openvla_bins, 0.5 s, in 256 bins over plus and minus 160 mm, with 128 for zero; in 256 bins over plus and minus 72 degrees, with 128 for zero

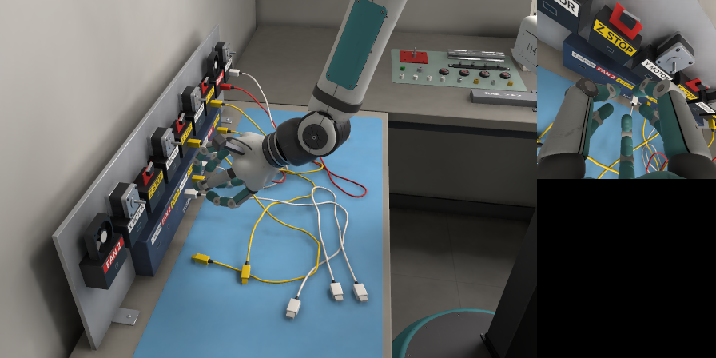R -109 0 929, -78 30 55, 44 -36 82, 41, tips 0 -28 146, 27 -9 146, 16 22 146, -17 24 146, -27 -10 147. Camera 688, -1 -81 -59

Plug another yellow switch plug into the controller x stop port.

115 209 118 118 143 120 68 128 128 128 129 128 128 129 129 128 128 128 128 128 129 128
